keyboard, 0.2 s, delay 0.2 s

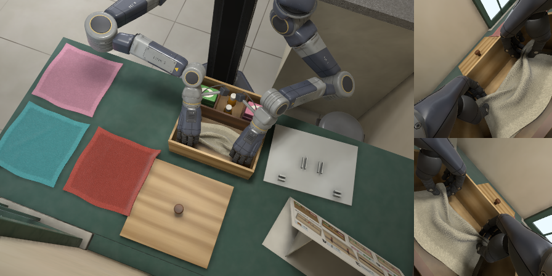R 23 1082 423, -2 100 -5, -4 -5 -100, 16, tips 16 36 123, 21 66 125, 4 66 124, -12 64 122, -28 67 109. L 181 1082 367, -2 100 -5, 59 5 80, 12, tips 16 -38 121, 21 -65 124, 4 -66 124, -13 -65 122, -28 -67 109. Base. Camera 1130, 6 93 36, 100 -7 0

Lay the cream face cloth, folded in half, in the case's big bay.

R> r21 w1 z2 thumb -1 -1 1 little 1 -2 0 L> r22 z13
